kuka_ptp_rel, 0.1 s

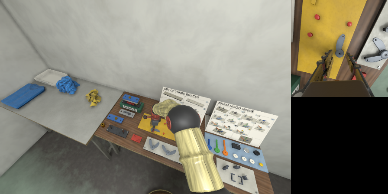R joints -47 37 31 75 7 36 94, 459 486 50, -5 5 -100, -79 -61 1, 44. Torso joints 285. Base. Camera 42 249 975, 54 41 -74, 61 -79 0

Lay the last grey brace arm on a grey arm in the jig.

PTP_REL {A1 -0.07, A2 0.15, A3 -0.06, A4 -0.14, A5 -0.18, A6 0.09, A7 0.11}
